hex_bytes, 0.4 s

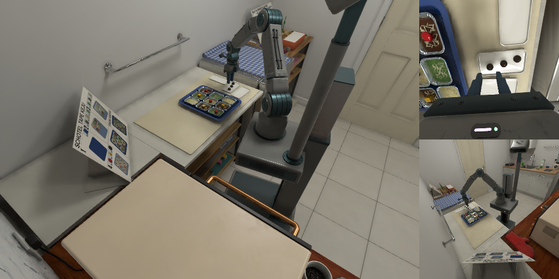R 163 788 1404, 0 100 0, 58 0 81, 31. Base. Camera 872, 2 69 73, 100 -3 0

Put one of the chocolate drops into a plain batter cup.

80D80D8748017FCA99B04800800800
